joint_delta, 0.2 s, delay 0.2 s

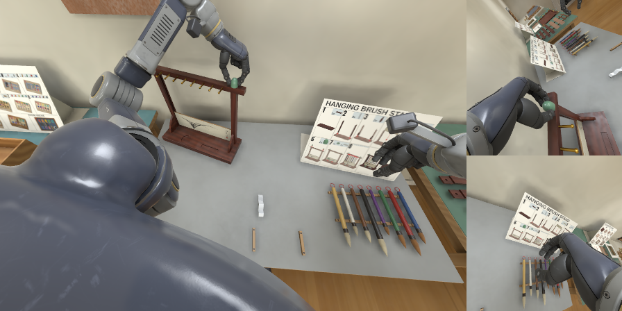R joints 49 90 -64 119 68 -98 63, 442 -159 341, -1 0 -100, 100 0 -1, 28, tips 15 25 125, 24 68 126, 6 68 126, -10 40 66, -22 39 60. L joints 61 86 -56 76 104 -94 -40, 507 310 369, 0 -1 -100, -52 85 -1, 16, tips 20 -30 124, 23 -63 126, 6 -59 125, -10 -43 56, -22 -42 51. Torso joints 567. Base. Head 34 57. Camera 92 40 675, 45 30 -84, 55 -83 0

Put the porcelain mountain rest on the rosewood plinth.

R500501501500501499500500t500500500i500500500m500500500r500500500l500500500 L486511492466528478437485t493468486i498518493m500512494r500500500l500500500 B500500500
